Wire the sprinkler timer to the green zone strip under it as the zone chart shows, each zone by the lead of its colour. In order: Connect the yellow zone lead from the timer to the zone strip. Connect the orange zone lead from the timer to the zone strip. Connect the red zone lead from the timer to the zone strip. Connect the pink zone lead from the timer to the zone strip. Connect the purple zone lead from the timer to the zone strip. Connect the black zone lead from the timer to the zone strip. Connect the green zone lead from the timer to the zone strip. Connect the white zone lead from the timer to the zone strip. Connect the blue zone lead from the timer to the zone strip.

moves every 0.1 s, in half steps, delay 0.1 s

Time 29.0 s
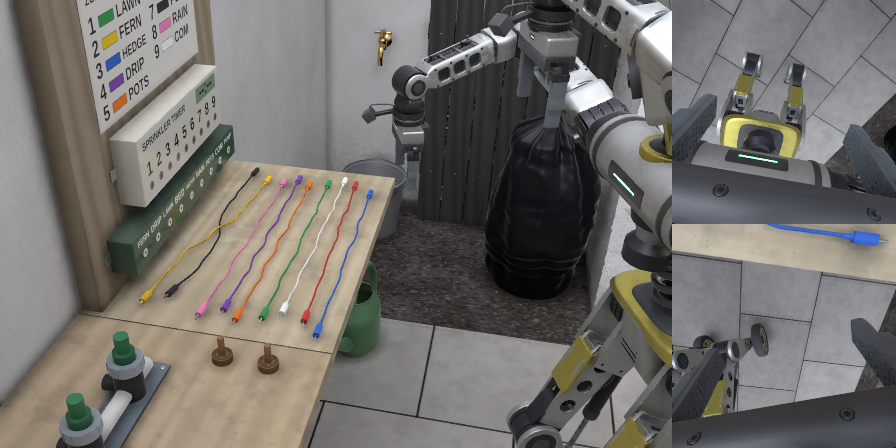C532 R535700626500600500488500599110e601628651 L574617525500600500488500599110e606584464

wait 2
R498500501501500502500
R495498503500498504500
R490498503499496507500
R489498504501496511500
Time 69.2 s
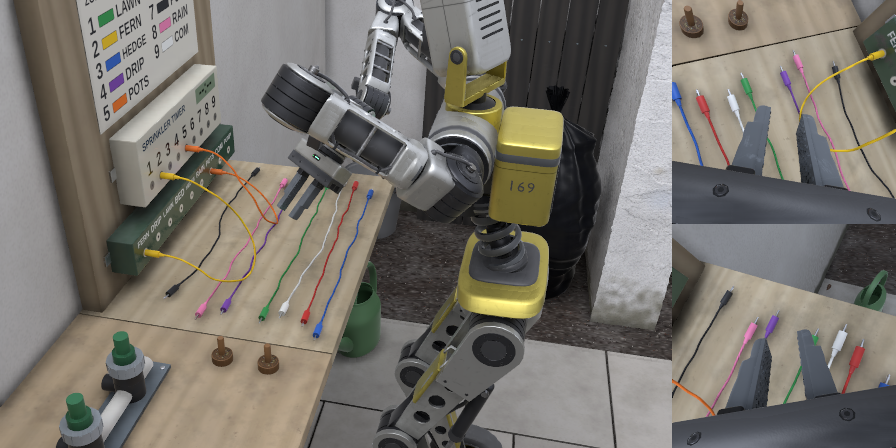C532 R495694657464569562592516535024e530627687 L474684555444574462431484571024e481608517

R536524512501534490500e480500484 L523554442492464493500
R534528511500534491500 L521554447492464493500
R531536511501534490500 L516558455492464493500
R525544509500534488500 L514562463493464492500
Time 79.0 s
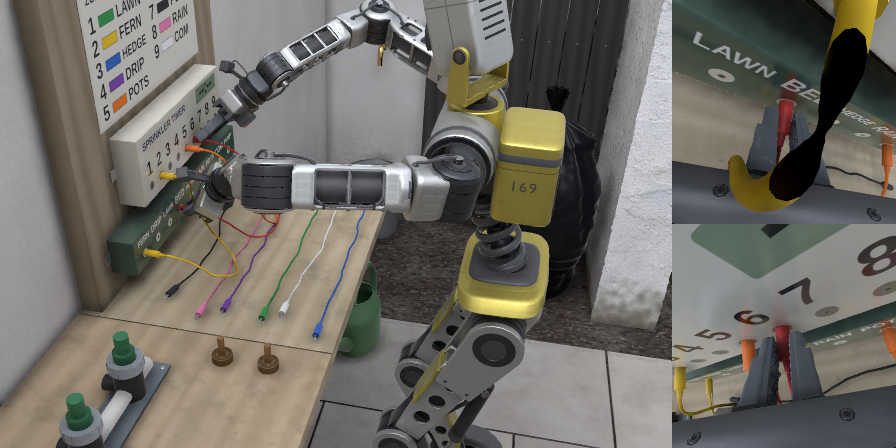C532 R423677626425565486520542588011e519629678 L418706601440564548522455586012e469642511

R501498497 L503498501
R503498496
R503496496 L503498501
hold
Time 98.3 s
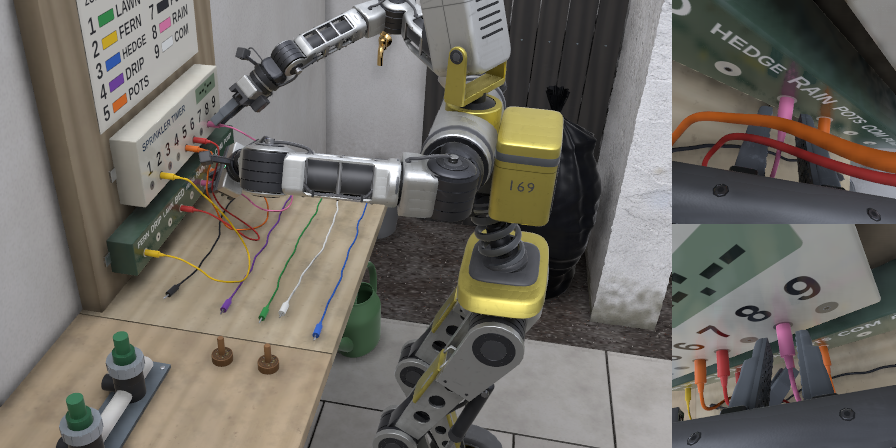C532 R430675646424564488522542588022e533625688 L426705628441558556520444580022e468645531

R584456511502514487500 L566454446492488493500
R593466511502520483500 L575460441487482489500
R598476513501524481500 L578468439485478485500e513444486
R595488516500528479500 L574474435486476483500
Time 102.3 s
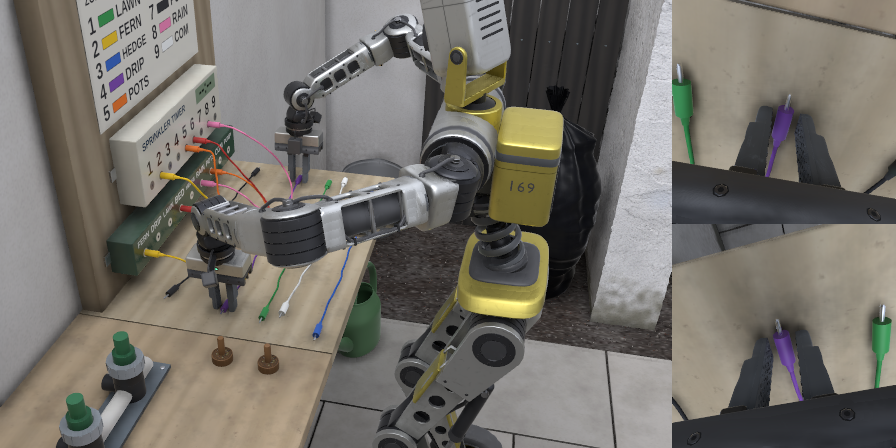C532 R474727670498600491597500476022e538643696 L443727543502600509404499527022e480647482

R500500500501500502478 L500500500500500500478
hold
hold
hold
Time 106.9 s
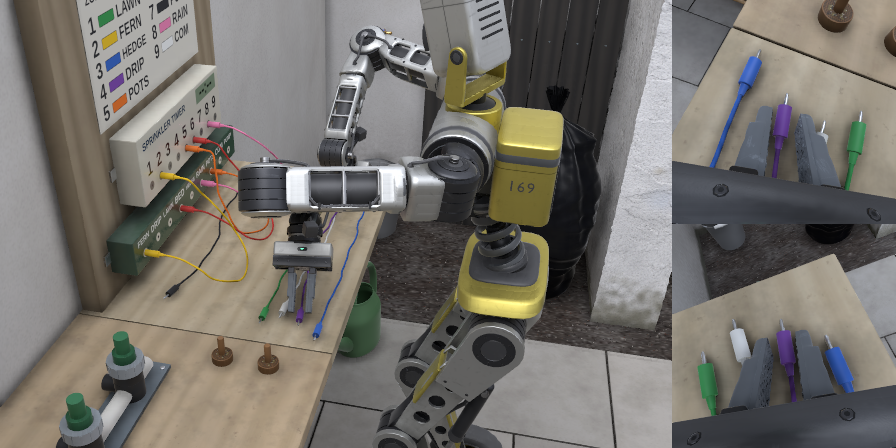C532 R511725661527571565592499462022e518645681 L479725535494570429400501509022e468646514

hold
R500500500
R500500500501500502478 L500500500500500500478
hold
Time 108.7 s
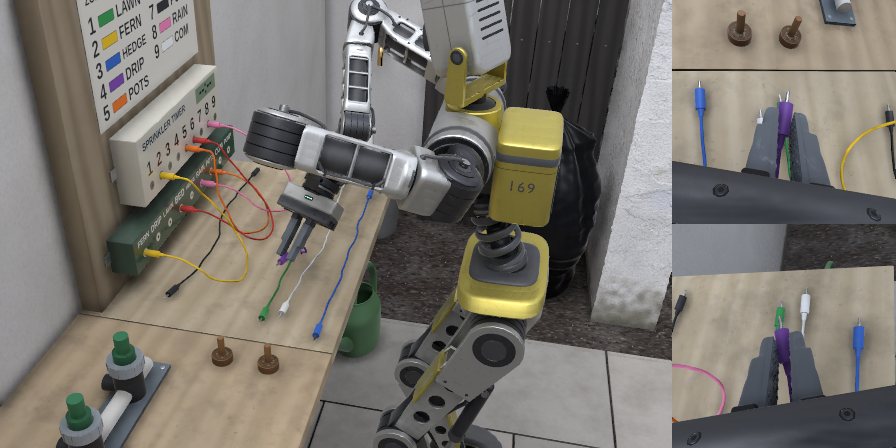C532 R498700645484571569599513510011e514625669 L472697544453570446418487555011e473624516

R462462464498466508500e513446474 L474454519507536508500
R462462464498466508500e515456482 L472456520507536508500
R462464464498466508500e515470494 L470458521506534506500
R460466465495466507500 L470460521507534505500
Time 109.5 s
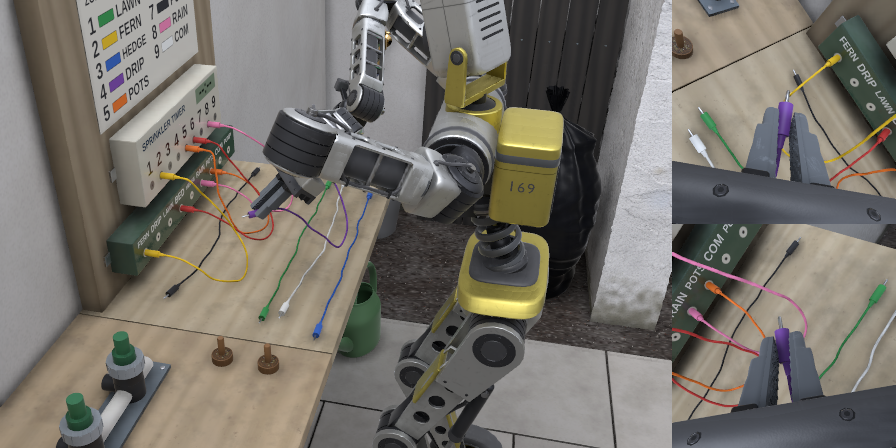C532 R480684629445569547579526556011e520611665 L458678553428568487459474587011e483616495

R451468465495468507500 L459464525509534504500
R450472466494466506500 L454466525508536502500
R447472465494466506500 L450468525508536502500
R445472466492466507500 L446470527510536501500
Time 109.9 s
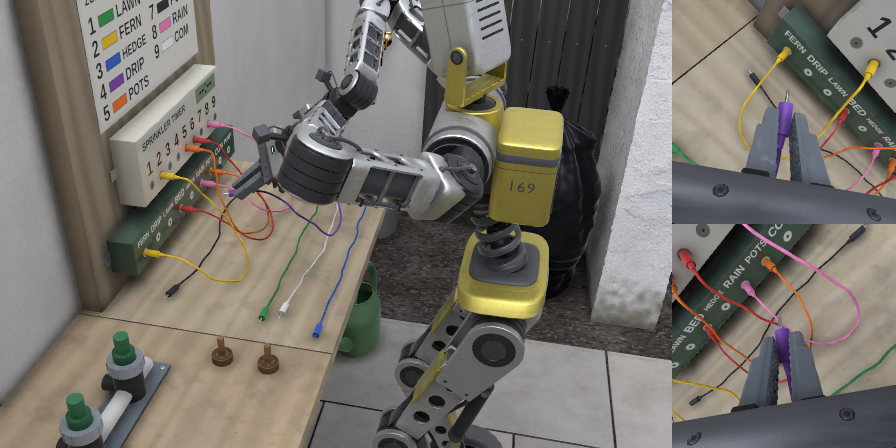C532 R469677621432568529561531572011e522612670 L449671558426567510484468593011e488620483

R441474471492466507500 L439472531509536500500e514520472
R436476475491466505500 L429474532509534500500e505512488
R434478484490466503500 L418480533507532501500e492510502
R430480493491466505500 L414494534507528501500e481512515
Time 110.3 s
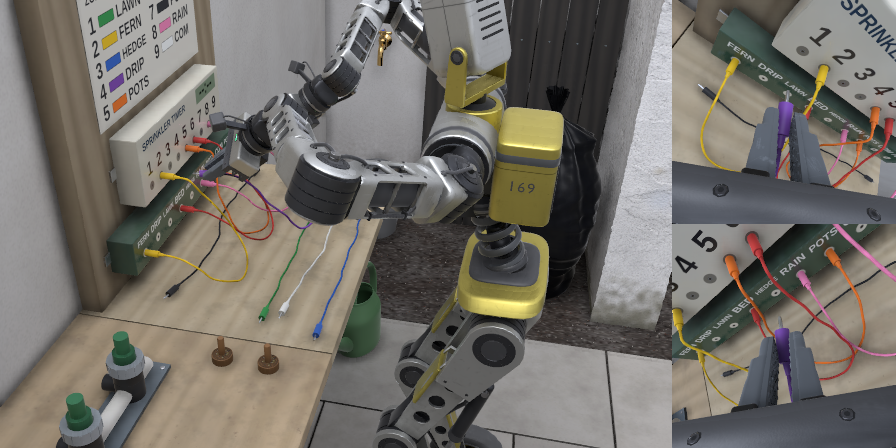C532 R456672615425566506540538583011e525615675 L434664565432565534508461592011e491624477

R426484502493470504500 L423522531506522499500e475516521
R426488506495478503500 L438552525504516500500e471524523
R437494498498488501500 L464574513e476528515
R452500483500496500500 L489588504500502500500
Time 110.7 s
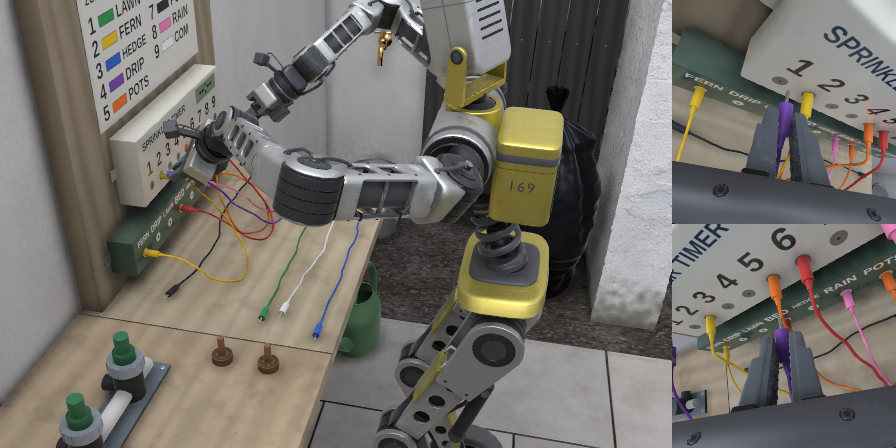C532 R440668616424564488522543588011e525620679 L419671571438564546521458588011e486628481

R461500467 L500592500
R463502457 L503594501
R463516457 L503592501
R465532465 L503588501
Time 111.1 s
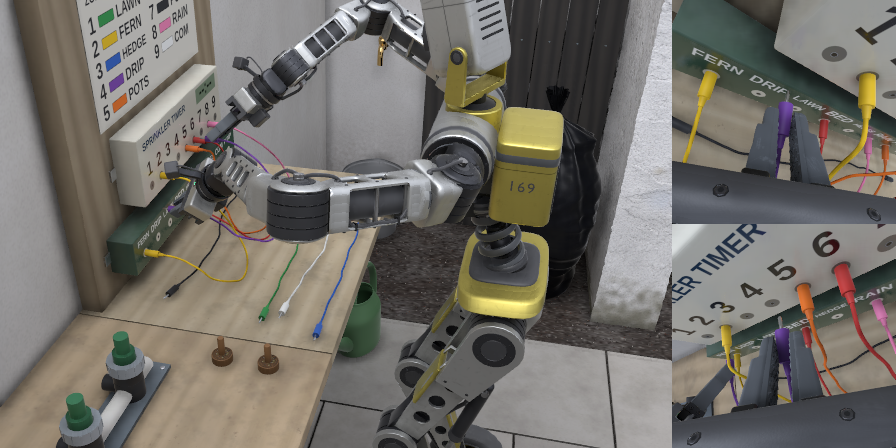C532 R431669608425564488522542588011e518621671 L418691571438564546522458588011e482636482

R471540480 L500574500
R480540493 L500554500
R491524500 L500528500e496510505
L503508501
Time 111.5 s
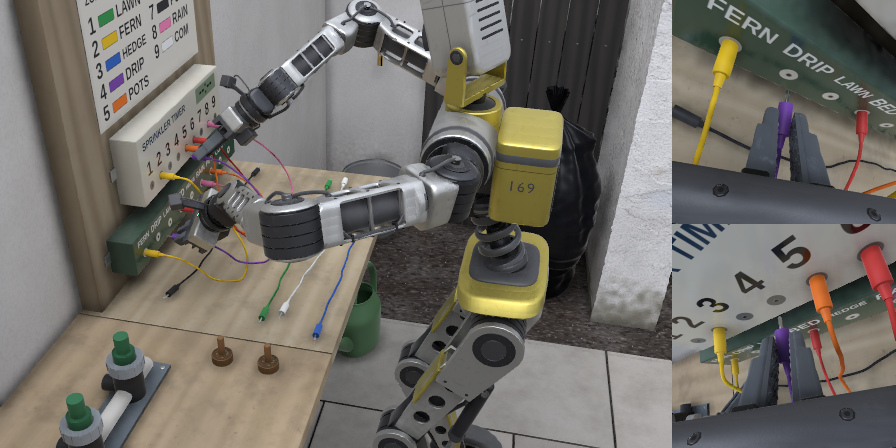C532 R425677604424564488522543588011e512626665 L418705571438564546521458588011e480645484

R502500499
hold
R500500500
hold
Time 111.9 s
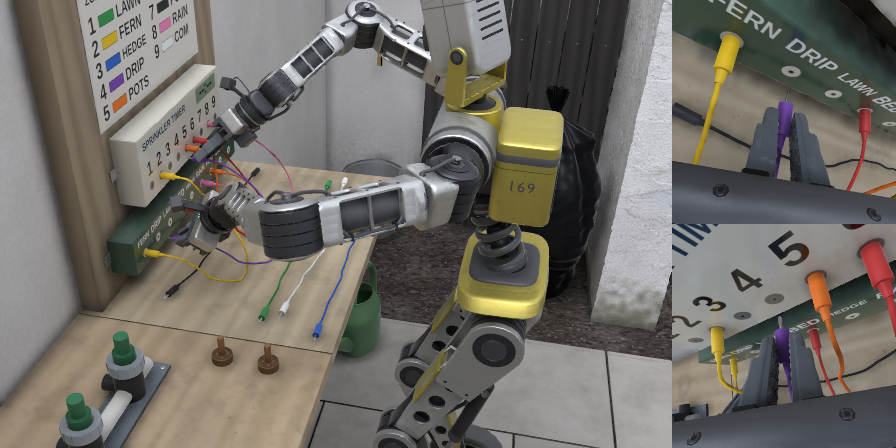C532 R425677604424564488522543588011e512626665 L419706571438564546522458588011e479645484

hold
hold
hold
R494500501 L490502503500502500500
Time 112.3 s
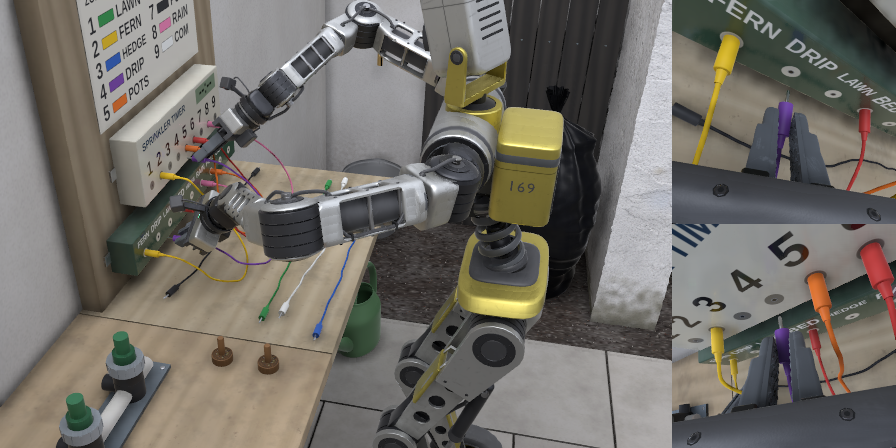C532 R425677604424564488522543588011e512626665 L419706571438564546522458588011e479645484

R488498502 L480502504501502502500
R483500502 L478502505
R483500502e496500493 L481500506
R486500503e496498493 L484500504
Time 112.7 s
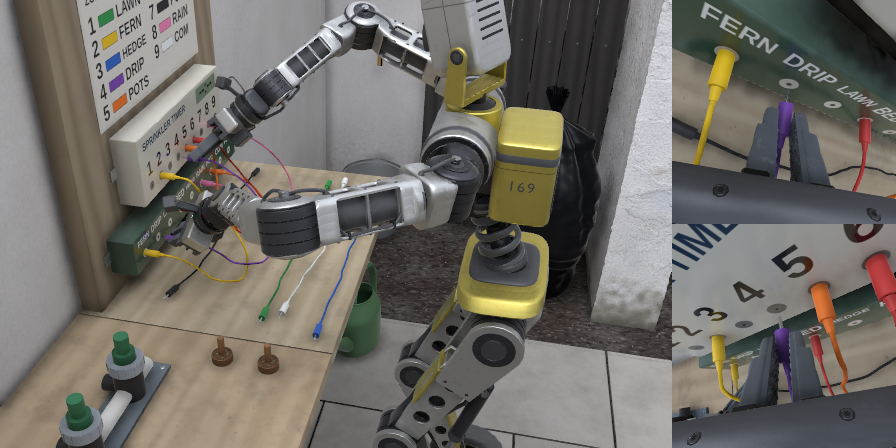C532 R422677605424564488522543588011e511627664 L415706572438563547523457588011e478645485

R486498503e497500495 L486500503
R486500503e497502495 L488500502
R487500505 L486500503
hold
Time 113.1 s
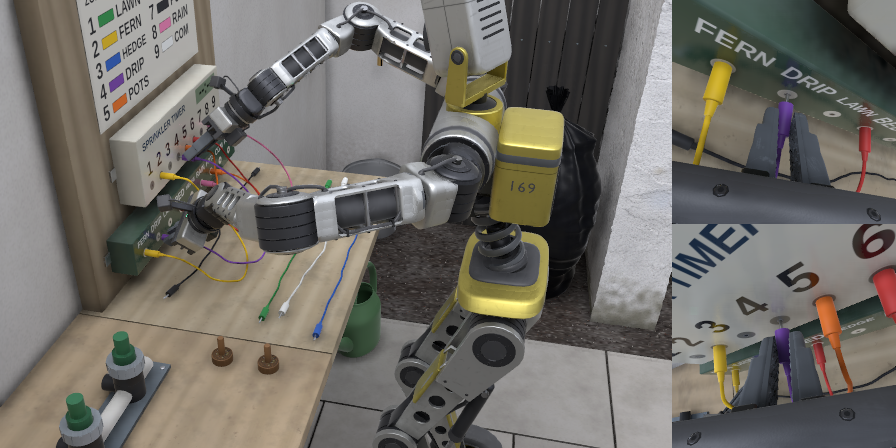C532 R420677605424564487522543588011e510627663 L413706573438563547523457588011e477645487

hold
L494500501
hold
L492500502
R493500504 L486498503
R489500504 L477498504
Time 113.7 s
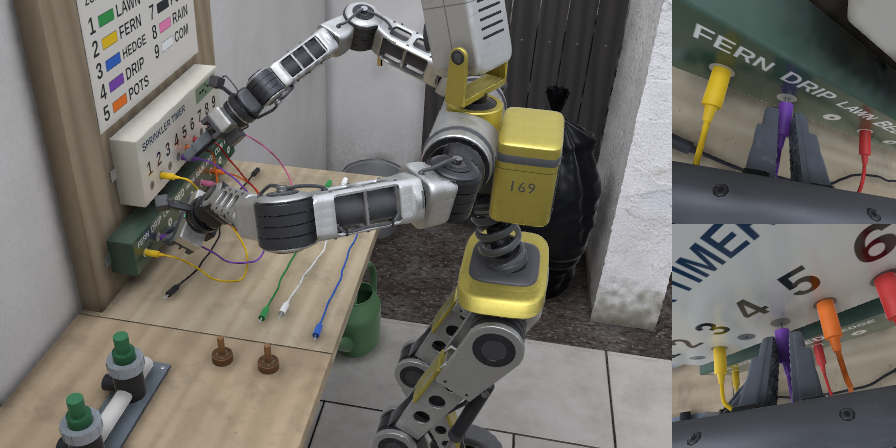C532 R420677605425564487521543588011e510627663 L412706573438564547523457588011e477644488

R487498505 L471498505
R485498506 L466498505
R481500508 L472498504
R475500509
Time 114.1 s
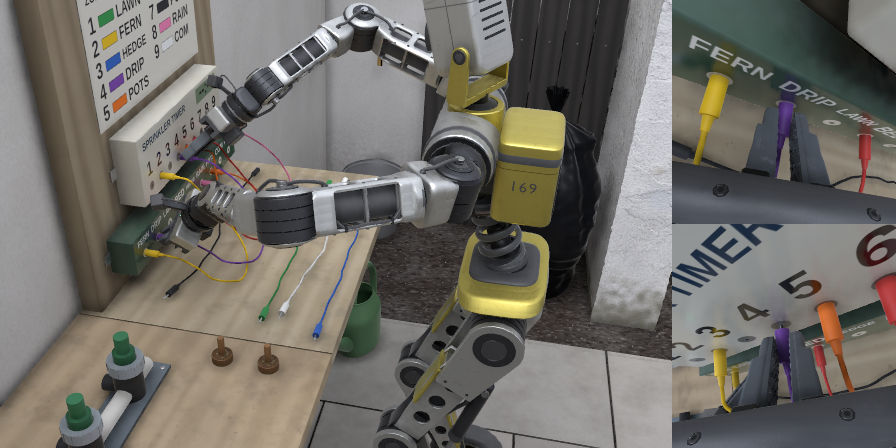C532 R419677605425565487522542588011e510627662 L410706573440564547523457588011e476643490

R474500510 L477498504
R474500510 L483498502
R476498511
R476500511500502504500 L484498504
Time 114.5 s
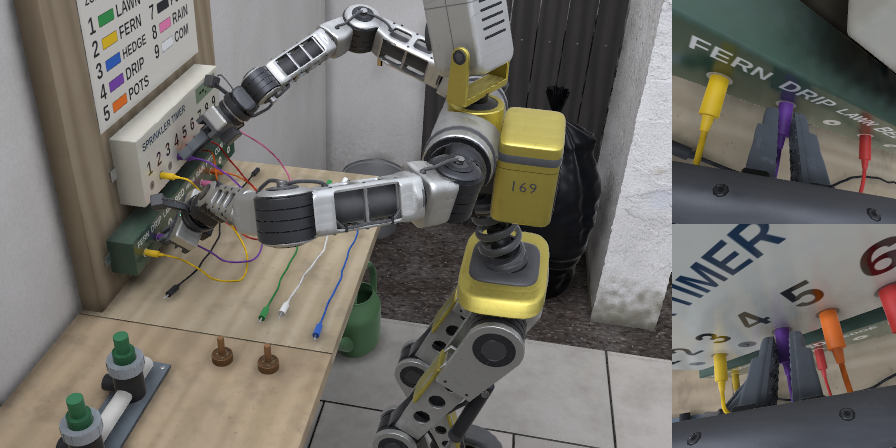C532 R418677606426565487521542588011e509628662 L410706573439564547523457588011e476643490

hold
hold
R491498505 L492498502
R502498499 L500500500
R504498498 L502500499
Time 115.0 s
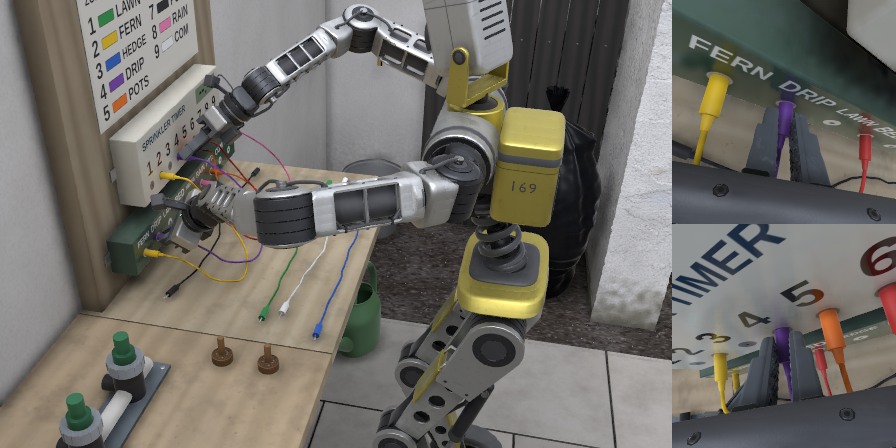C532 R418677606425565487521543588011e509628662 L410706573439564547522458588011e476644489

R504498498 L502498499501500502500
L500498500
hold
R504498498500500500510 L500498500500500500510
hold
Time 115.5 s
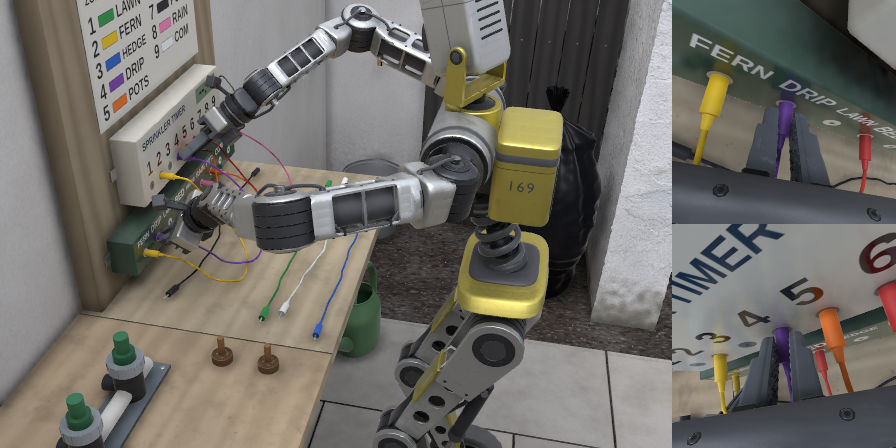C532 R418677606424564488521543588011e509627662 L410706573438563547523457587011e477645488

hold
hold
R503498501 L504498498
R523482504 L522484486
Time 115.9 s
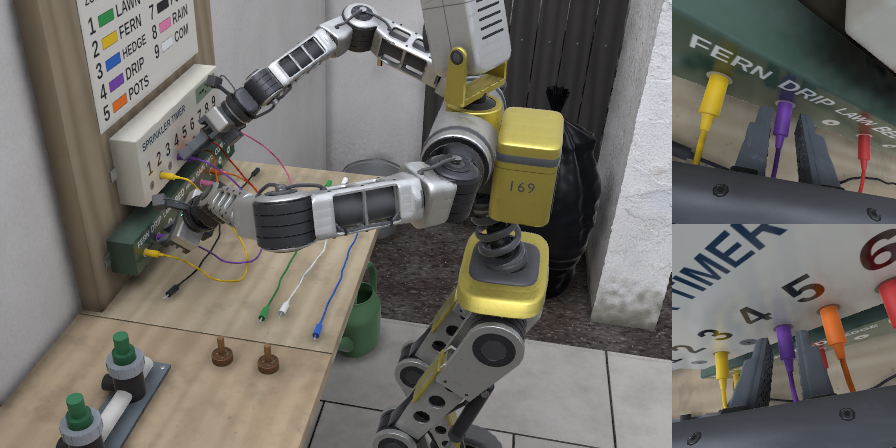C532 R418677605424564487521543588021e510627662 L411706573438563547523457587021e477644488

R548462508501504497500 L539464472496498497500
R572452511501510490500 L557452458493492492500e535460456
R586456512501516486500 L569452451492486486500
R594466513501520481500 L578460446490482482500
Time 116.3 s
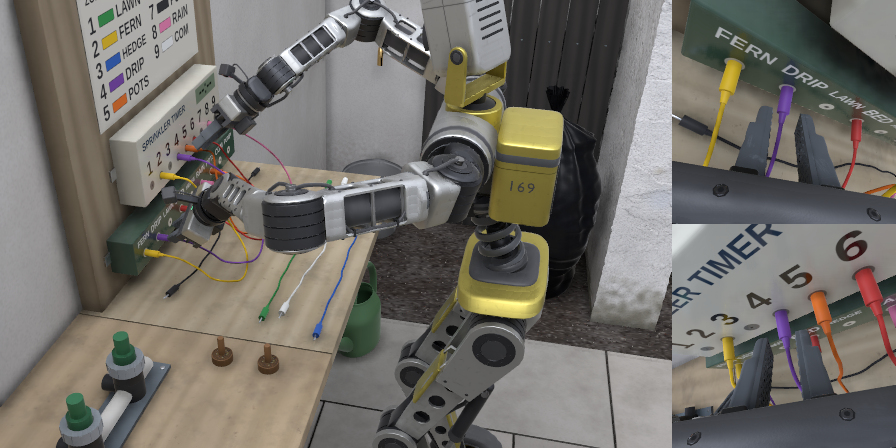C532 R428670607426566490526542587021e514621666 L418699567439566544519459589021e482640482

R599476514500524475500e536452508 L581468444488480477500
R594488522497528474500 L574476448488478474500
R586498533497528474500 L564482454490476474505
R572508545496528475500 L550488461493476474500
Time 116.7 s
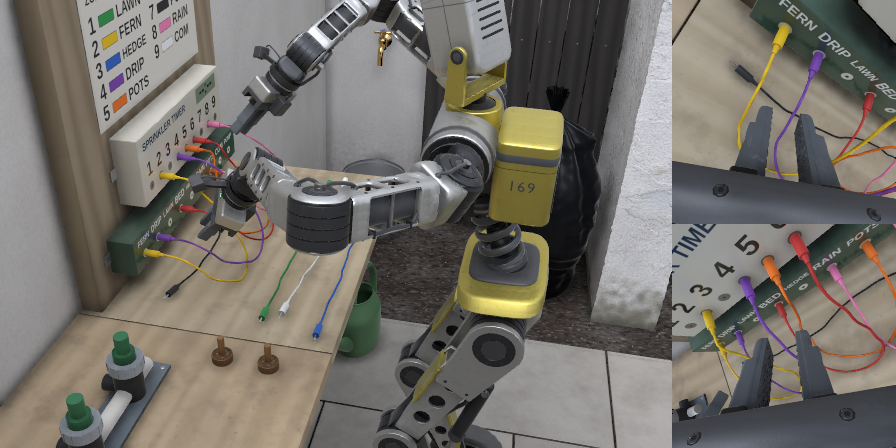C532 R448664610436577502547537581021e522612669 L435691556444578530500464593021e490635473

R563512552493528474500 L540490465495476473509
R552518563491528475500 L528492469495476473500
R545520569492528477500 L519494472496476472505
R537524576490528478500e534516541 L510496476499476473500e499484507
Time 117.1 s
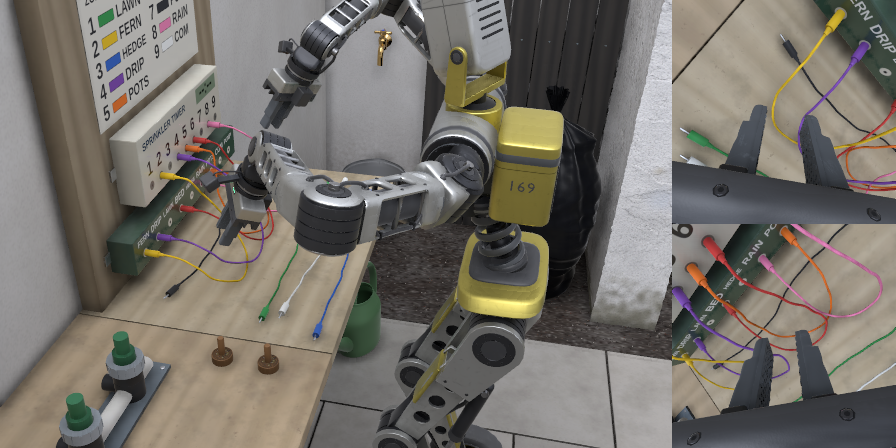C532 R463667621453588509568530567021e529611676 L444689548456588517477471593030e493633471

R530526579488528479500e536520544 L505496479500478475505
R523528583487528480500e537526546 L501498481500476475500
R517530586485528481500 L496502484502476474505
R512532585483528482500 L491504487504476475500
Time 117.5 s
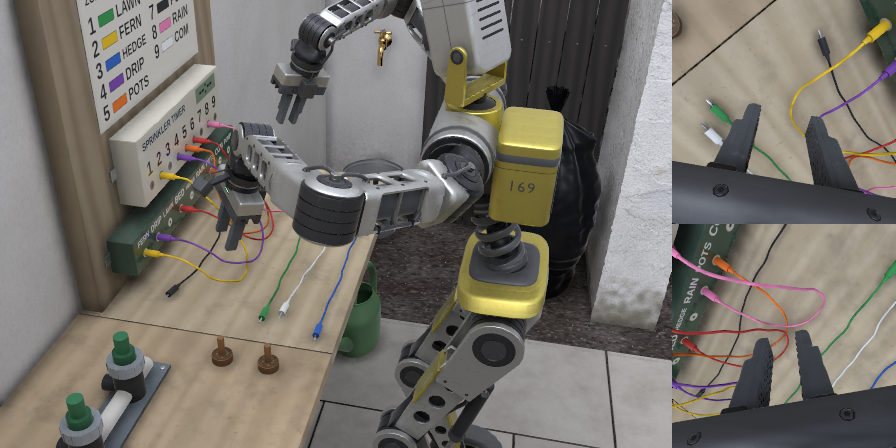C532 R470672639469595509584523548021e536616686 L446688543472595510455477587040e493630472

R509534584484528484503 L485504490507476476505
R505536584485528485500 L482506492508476477500
R499536582483528486500 L479510491508476477505
R493538579482528487500 L476512493509474479500
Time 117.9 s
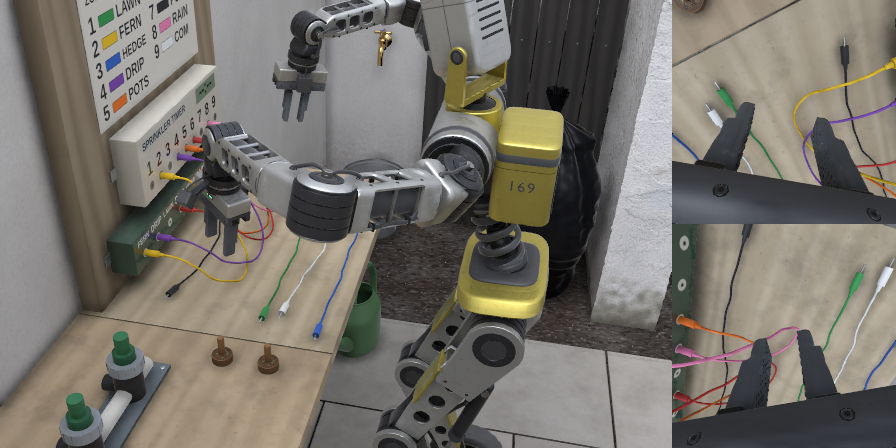C532 R472679657482598502595517526024e543624694 L443689540489599512437484576050e490631475

R487540576480528488500e507526512 L470516496511474478504
R479542571481528490500 L467520498512474480500
R472542565480528493500 L462524502513476482500
R464548559480528493500 L455530506515476481500
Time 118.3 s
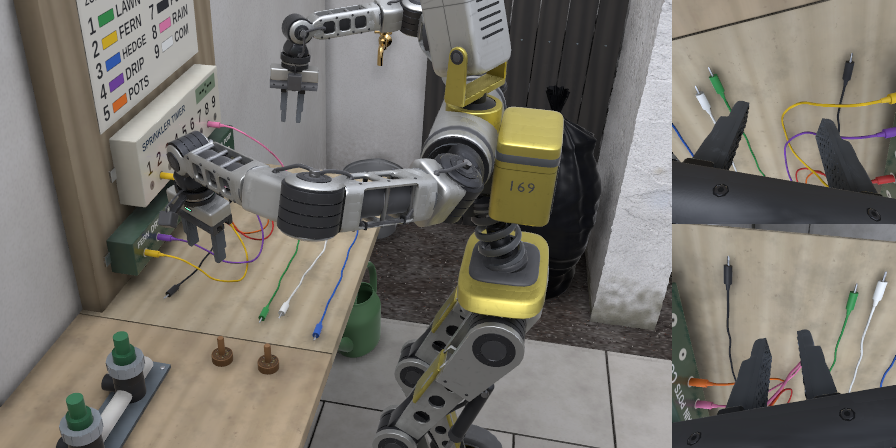C532 R469688674491599490599510503024e544631697 L437692539502598519421490561059e486633478

R454552553479528495500 L451538511515474482504
R443560542479528495500 L447548515516474484500
R439568531482528496500 L445558521515476485500
R441574514486524499500 L451568527512480489500
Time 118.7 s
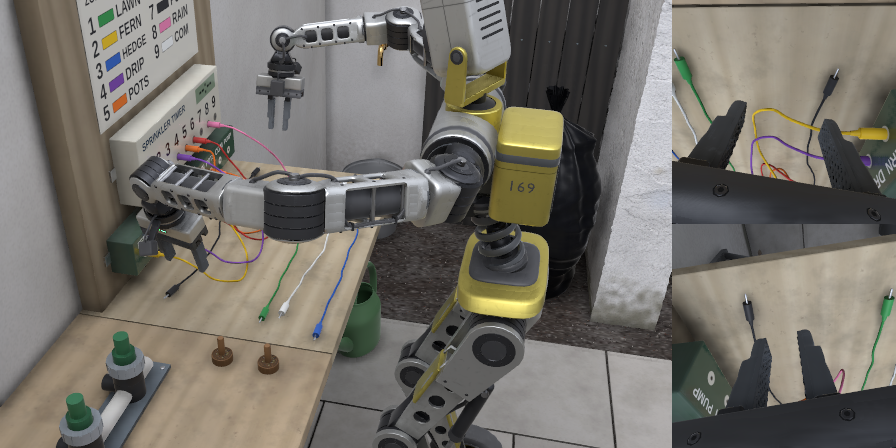C532 R459700686492597475598504481024e536639694 L426701542511594531410496543063e480638485

R448576501488518500500 L463572529510484492500
R466564491494510501500 L479562525507490496500
R482548487496504502500 L492546518
R493526492 L499524510
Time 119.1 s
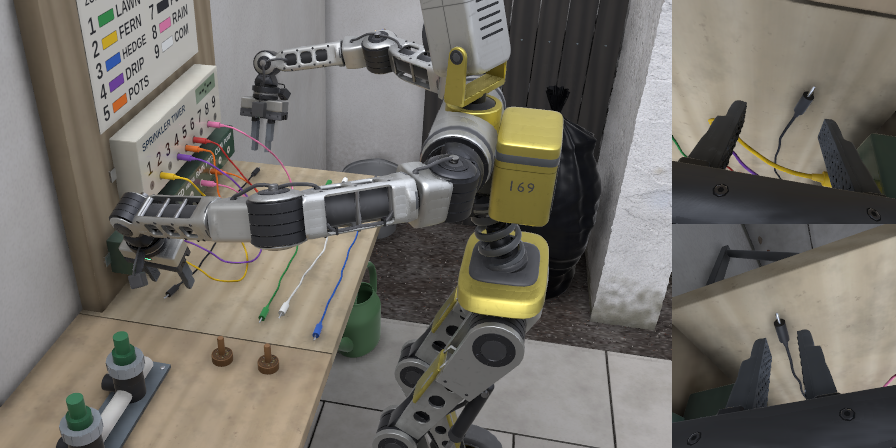C532 R449716687489594468595500468024e524651687 L418715547514591540405500532063e473648495

L499508503
hold
hold
R492508486502500499497 L505508518500498500496e496494509
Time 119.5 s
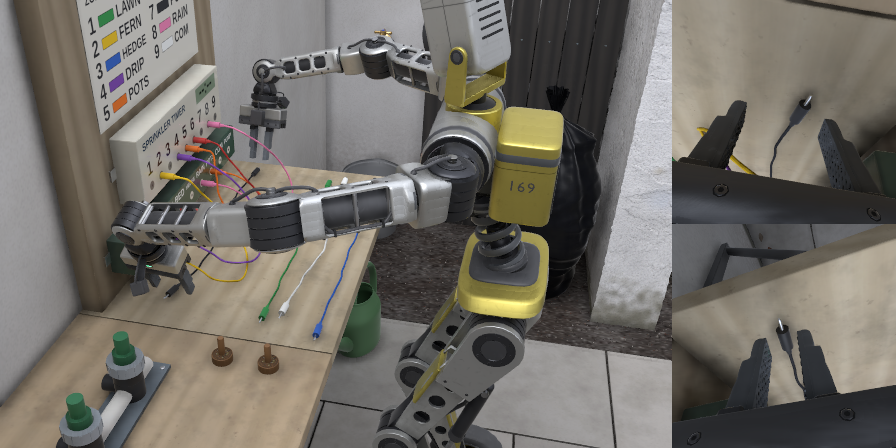C532 R448719686488594467594500467024e523653686 L418719549513591540405500532063e473650496

R486518471502502499500 L508518532
R488526474 L507526526
R495528487 L504530511
R498524496 L502524504
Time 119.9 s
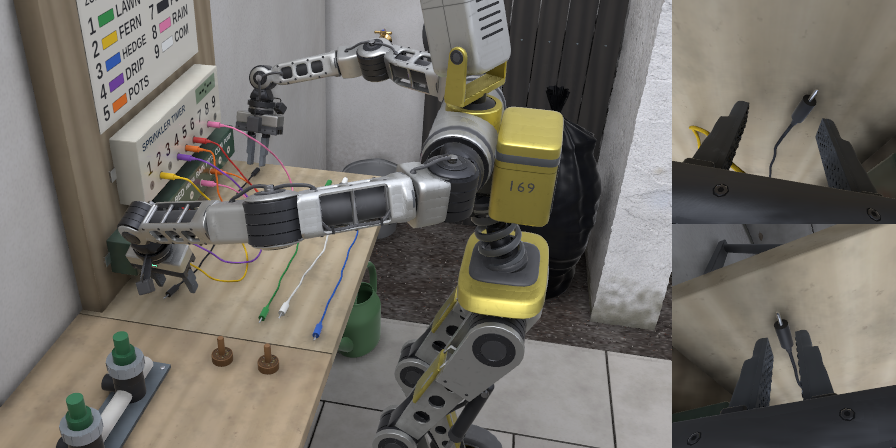C532 R446722681489594468594500466021e521654685 L419722553513591540405500531059e472650498

R500518500 L500516500
R500510500 L500508500
hold
R500500500
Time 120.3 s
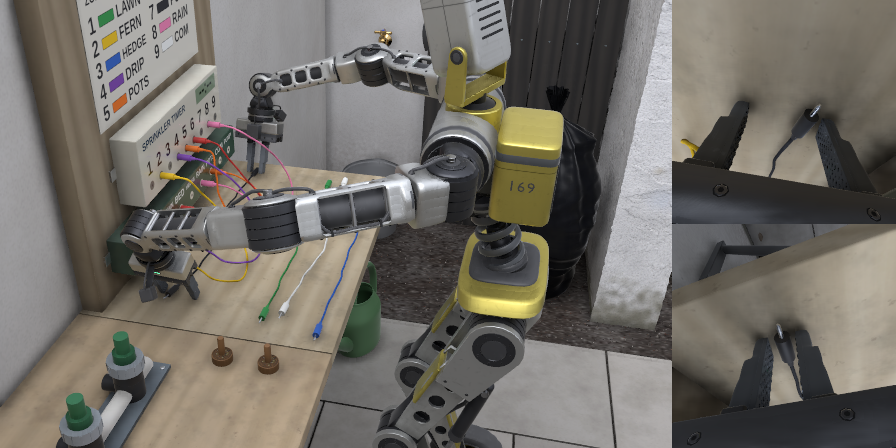C532 R446726681488594468594500466021e520656684 L419726554513591540405500531059e472652499

R500500500500500500479 L499500498500498500460
L499500498500498500460
L500500500500500500460
L500500500500500500481
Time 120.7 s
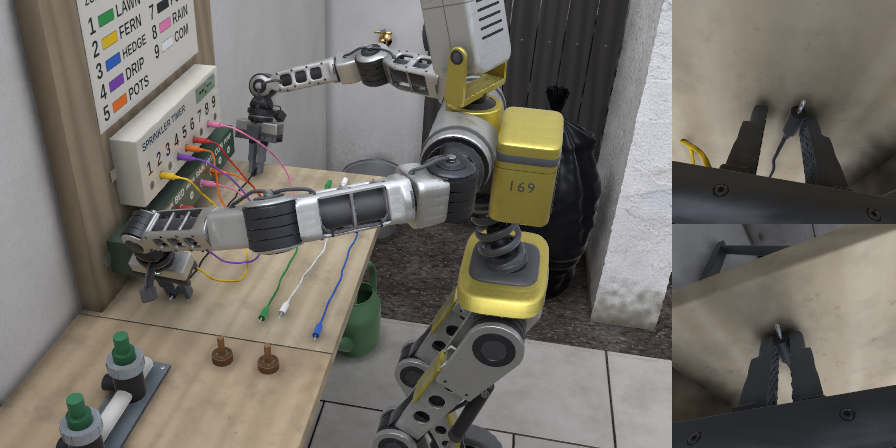C532 R446726681488594468594500466012e520656684 L419726554513591540405500530019e472652499

hold
L500500500
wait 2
R513482482 L515482490
R529464461 L532466476
R548460446500498500500 L549464457
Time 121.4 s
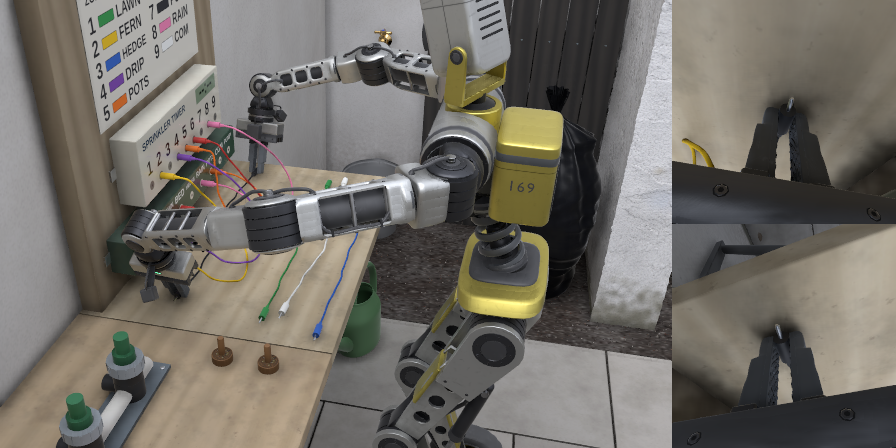C532 R447725679489594468594500466012e522655685 L420725553513591540405500530012e473651497

R563470440500496500500e553454539 L563472448499498498500
R579482445499494498500e562460539 L575482450499496498500
R591490455499492498500e569474538 L584492458502496499500
R598498467499490498500e572486536 L588496470502496499500
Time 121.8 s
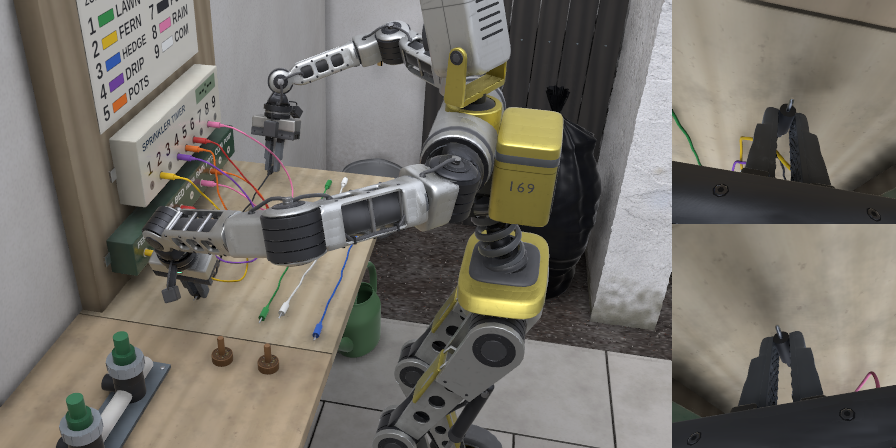C532 R460718668489594468595500468012e534645694 L433719543512591540404500529012e482645480

R598500474499492498500 L589498479499496498500
R596500479499494498500 L587500484499496498500
R593500483500494500500 L585502485
R588500486 L582502487
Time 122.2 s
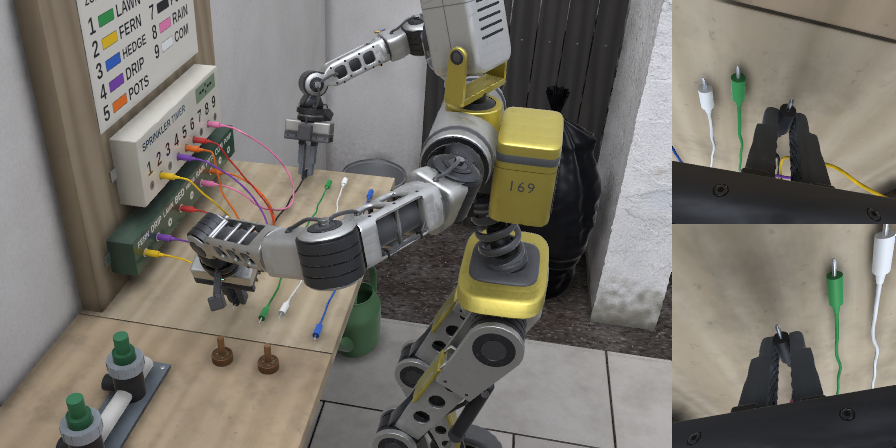C532 R481718662491594468596500473012e551644702 L453718537510591541403500525012e495646466

R583504489499496498500 L576502488500498500500
R575508491 L568506490
R568512490 L561512491
R557520492 L552520495
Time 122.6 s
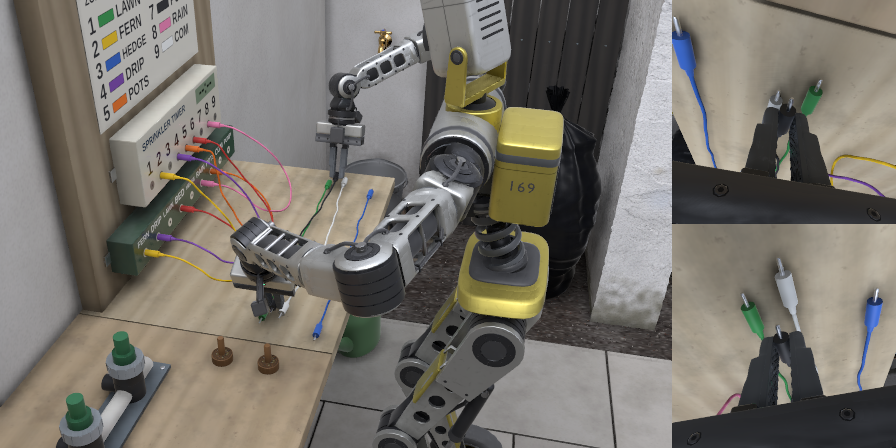C532 R499719659492594467597500476012e567646705 L469719535509591541403499524012e508650458

R543526495 L541524496
R526528497 L524526498
R513528500500500500513 L511526499499500498513
R504518500 L504518498
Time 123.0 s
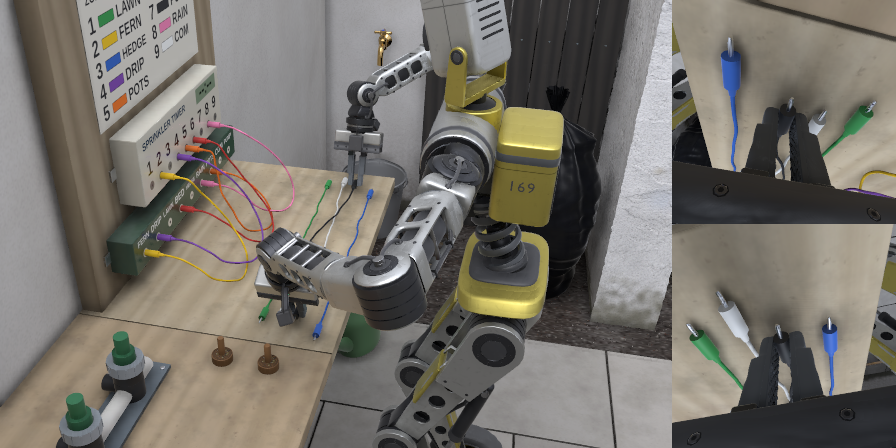C532 R509724657492594467597500476012e575649705 L478724534510591541403500524012e513652455

L502506499500500500500
L500500500
R500498500502500499500 L500498500498500501500
R500494500514500497500 L500494500486500503500
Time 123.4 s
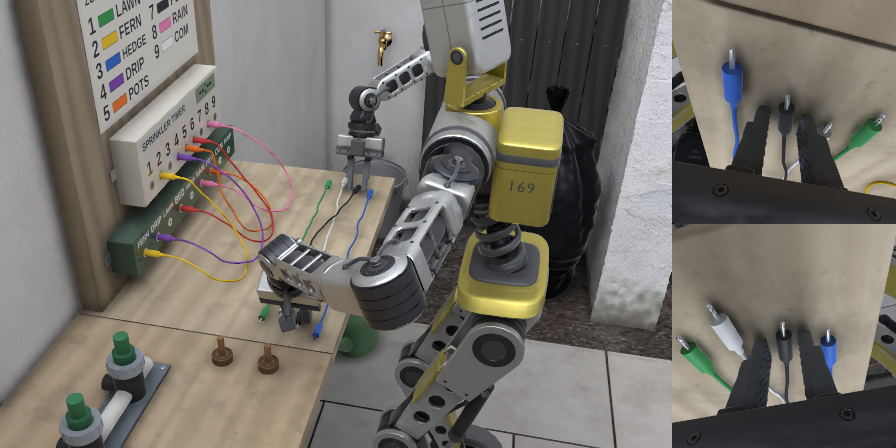C532 R510726657492594467597500476025e575650705 L479726534510591541403500524025e513652456

R499488498526500493500 L500488500472500506500
R500488500530500493500 L498488501465500508500
R500488500532500492500 L498490501465500508500
R500490500532500492500 L500490500466500509500
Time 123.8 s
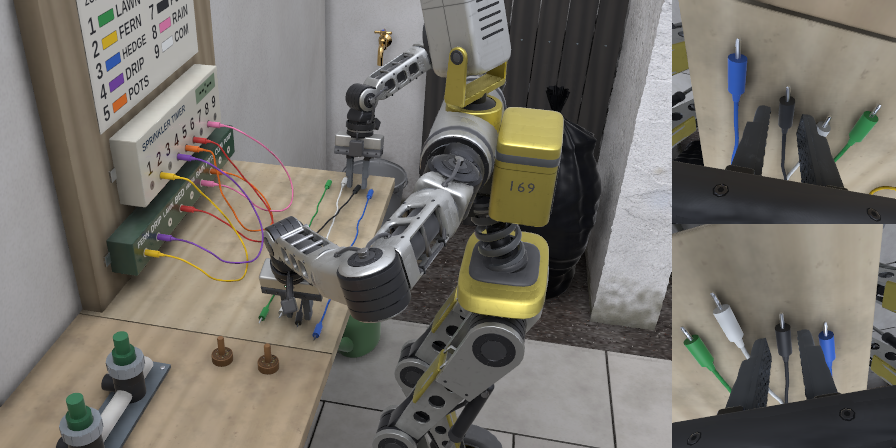C532 R510724657496598482597500476025e569648705 L479724534507597524403501524025e507650459

R499492498532500492500 L501490502466500509500
R499492498533500493500 L501492502465500508500
R500490500533500493500 L500492500465500508500
R500492500532500492500 L500492500465500508500
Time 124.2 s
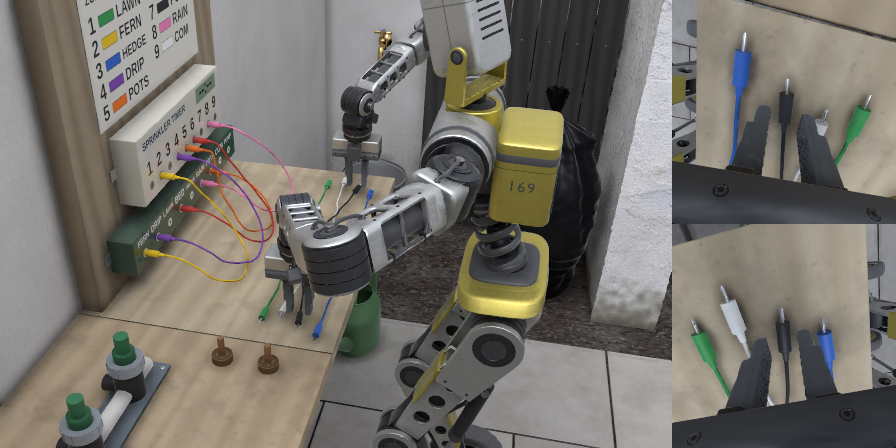C532 R510722657502600507597500476025e555644703 L479722534500600499403500524025e494646467

R500492500532500492500 L500492500466500509500
R500494500530500493500 L498494501466500509500
R500494500530500493500e430482459 L500494500465500508500
R499494498532500492500 L501494502465500508500
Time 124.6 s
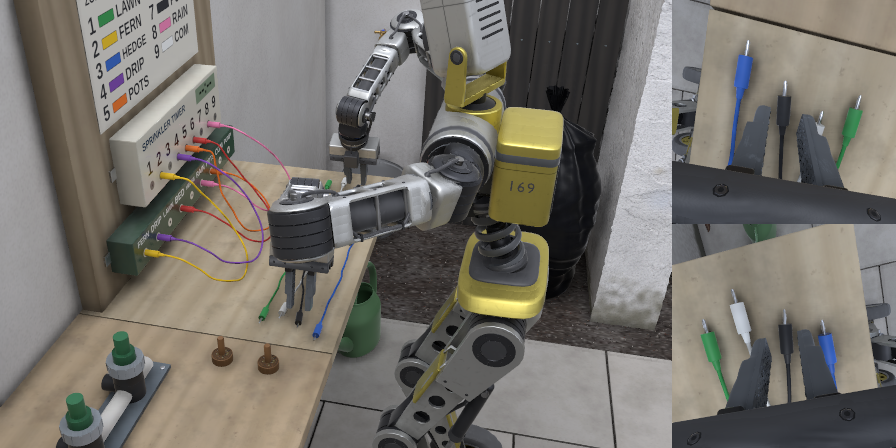C532 R510720657507595531597500476025e540640697 L479720534493596473403500524025e482642481

R499492498532500492500 L501492502465500508500
R502494499532500492500 L500494500465500508500
R502494499532500492500 L500494500465500508500
R501494497532500492500 L500494500466500509500
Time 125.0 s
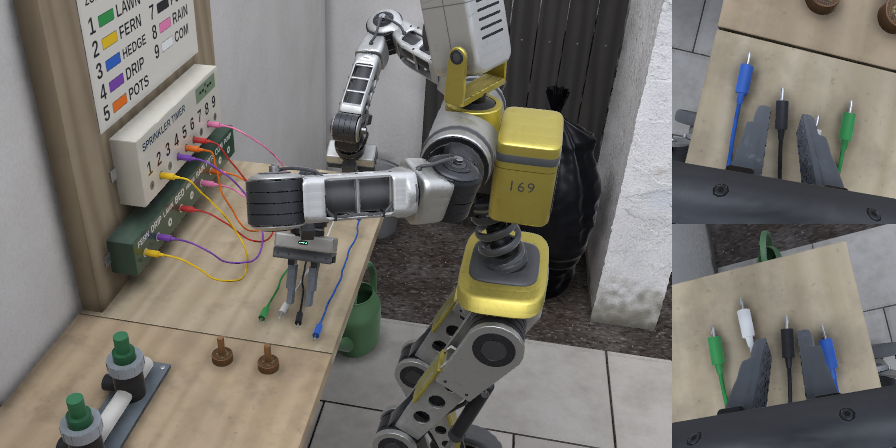C532 R510719657513584553597500476025e525638687 L479719534488585448403500524025e473641499

R500494500528500494500 L500494500468500508500
R500496500518500495500 L500498500480502504500
hold
L502500499500500500500
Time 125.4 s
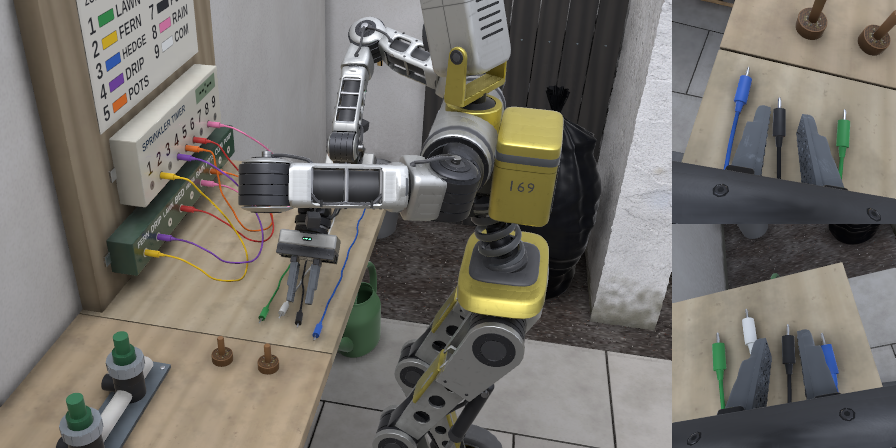C532 R510718657517571568597500476025e516640678 L479718534483571431403500524025e469643512

hold
R500502500500500500497 L500500500500498500497
R502508504500510500500 L499506498500488500500
R501514506498520501500 L500514496500478500500
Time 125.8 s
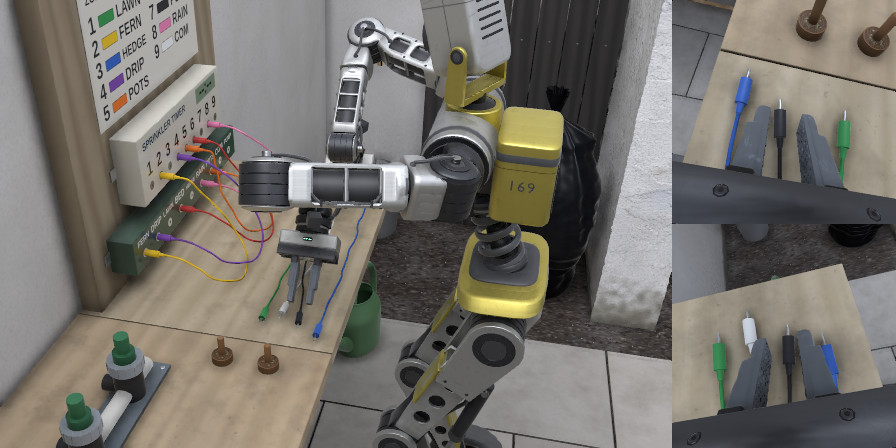C532 R510718657517571569597500476025e516640677 L479718534483571431403500524022e469643512

R500524504498520501500 L499526494500478500500
R501532502500514500500 L498532496501484502500
R501530502 L499530498
R500522500500502500500 L500520500500498500500
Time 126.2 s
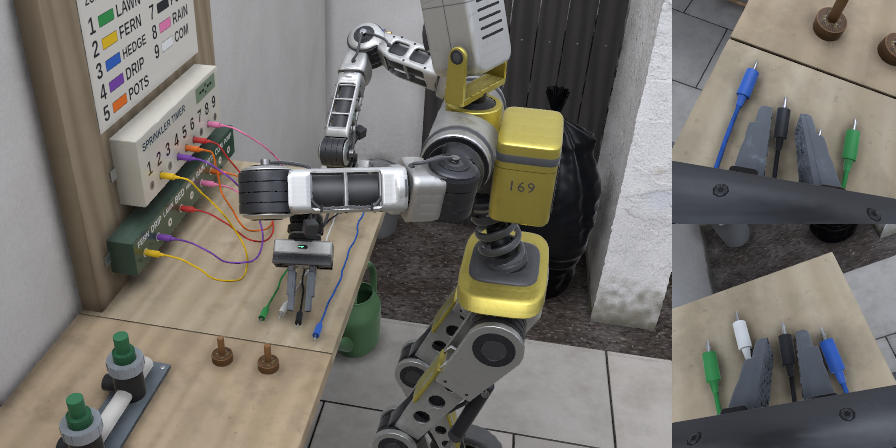C532 R510723658526571566593500463022e516644678 L479723533493571429400500509022e469646512

L500510500
hold
hold
R500500500500500500478 L500500500502500499478
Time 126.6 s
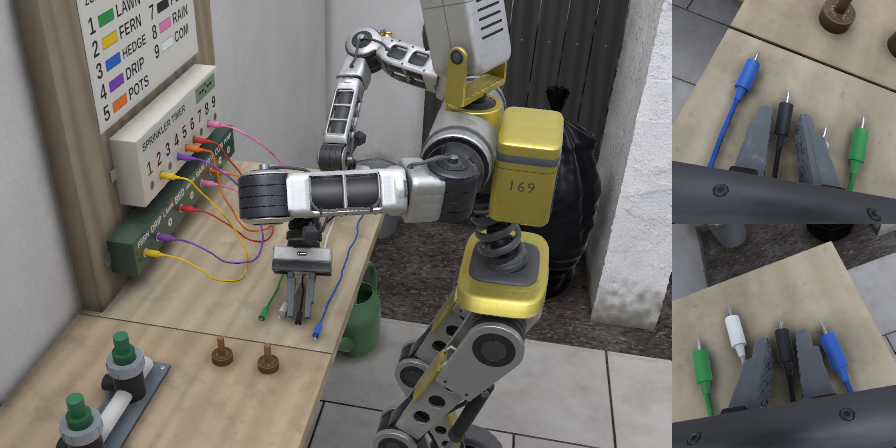C532 R510725658527571565593500462022e515646678 L479725533494571429400500508022e468648512

hold
hold
hold
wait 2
R494472497501490502500 L500472513499508503500
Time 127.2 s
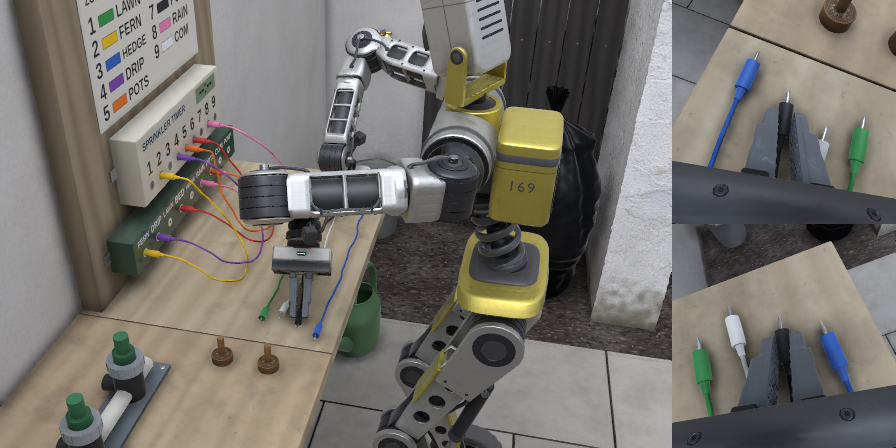C532 R510725658527571565593500462012e515646678 L479725533494571430400500508012e468648512

R487442493501480506500 L500442530501518506500
R481428494502474508500 L499432544502528508500e502438545
R477428499502468508500 L497434552500534509500e507420567
R473434501502466508500 L493440558500534509500e513422566
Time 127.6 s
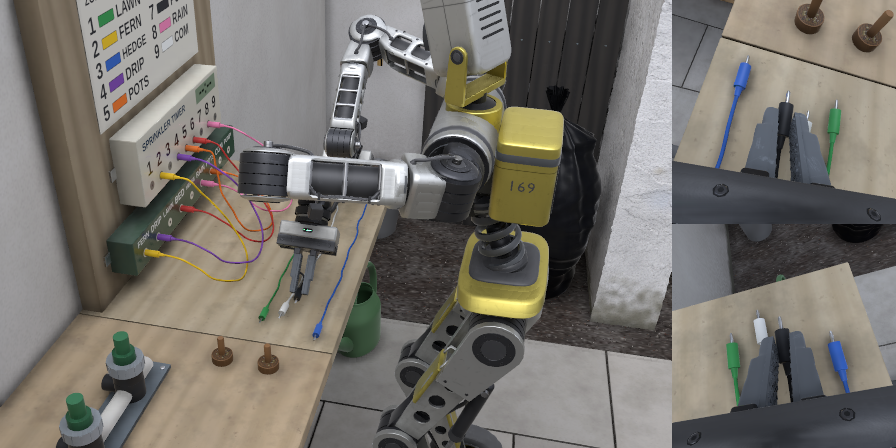C532 R507713657513571569597504478012e516638678 L478714540480571433403495524012e468640517

R472440504502466508500 L492446561502534508500e516440555
R471444505502464508500 L492452561504534507500e522440552
R472446506500464509500 L490456560504534507500e525442546
R473450508499464510500 L489458563504536507500
